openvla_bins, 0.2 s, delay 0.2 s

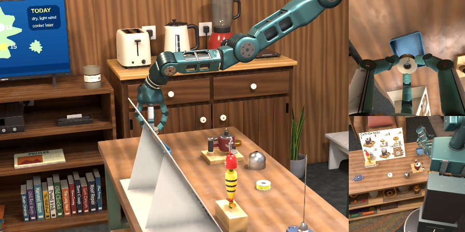R -77 42 1947, 3 96 29, 87 12 -47, 36, tips 0 -26 152, 23 13 152, -23 13 152. Base. Camera 697, -3 -96 -29

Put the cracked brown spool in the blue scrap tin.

128 139 131 128 128 128 36 128 128 128 128 128 128 128 128 128 128 128 128
